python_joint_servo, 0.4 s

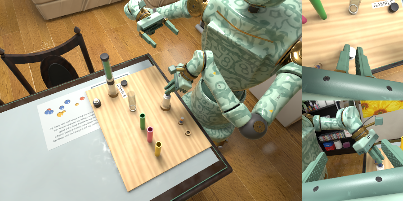R joints 24 53 15 130 -70 82 -64, 398 -198 1028, 6 99 -11, 100 -6 -4, 110. L joints 85 10 -70 115 88 -115 -90, 485 -75 871, 39 -35 -85, -65 -76 1, 13. Torso joints 173. Base. Camera 891 237 1568, -38 -39 -84, -74 68 2
right.servo_j([0.427, 0.926, 0.269, 2.265, -1.213, 1.429, -1.121])
right.gripper.move(0.110)
left.servo_j([1.489, 0.171, -1.229, 2.015, 1.533, -2.005, -1.567])
left.gripper.move(0.013)
torso.move(0.173)
base.move(0.000, 0.000, 0.000)

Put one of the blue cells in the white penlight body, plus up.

right.servo_j([0.428, 0.926, 0.269, 2.265, -1.213, 1.429, -1.120])
left.servo_j([1.413, 0.178, -1.238, 2.028, 1.436, -1.989, -1.599])
left.gripper.move(0.010)
